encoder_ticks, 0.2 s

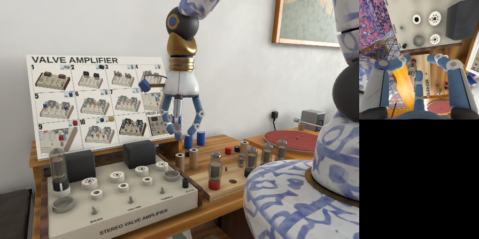R joints -51 11 -23 123 6 46 62, 389 184 982, 0 1 -100, 79 -61 -1, 40, tips 0 -28 147, 24 14 147, -24 14 147. Torso joints 547. Base. Camera -84 456 1151, 84 -48 -25, -49 -87 1
1464,2174,1786,3444,2122,2574,2755,40,0,-28,147,24,14,147,-24,14,147,547,0,0,2048

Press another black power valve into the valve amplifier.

1473,2126,1721,3521,2102,2546,2947,40,0,-28,147,24,14,147,-24,14,147,547,0,0,2048
